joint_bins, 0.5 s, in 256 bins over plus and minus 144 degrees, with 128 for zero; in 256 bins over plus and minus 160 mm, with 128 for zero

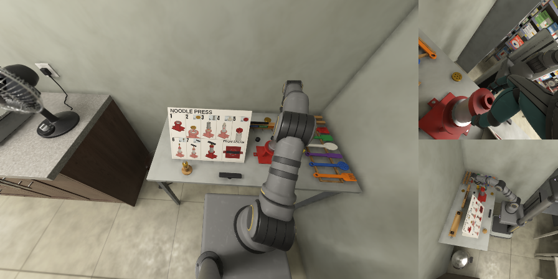R joints 12 47 -11 62 -4 107 160, 446 -171 197, 0 0 -100, -100 4 0, 54, tips 13 6 105, 18 72 105, 3 72 106. Torso joints 574. Base. Head 3 54. Camera 13 162 736, 59 3 -81, 5 -100 0

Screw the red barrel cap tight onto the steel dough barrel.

123 120 130 142 114 115 109 215 128 121 128 128 135 128 128 135 128 128 128 128 128 128 128
